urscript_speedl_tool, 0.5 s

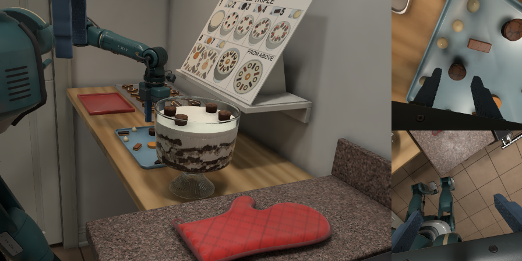R -171 92 582, 0 100 1, 10 1 -99, 110. L -109 435 1237, 0 100 0, 65 0 -76, 46. Camera 487, 2 35 94, 100 -7 0

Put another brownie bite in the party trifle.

speedl(in_tool([0.000, 0.000, 0.000, 0.00, 0.00, 0.00]), a=5) # right
rq_move(0) # right
speedl(in_tool([-0.001, 0.001, 0.052, -0.01, 0.00, -0.01]), a=5) # left
rq_move(148) # left
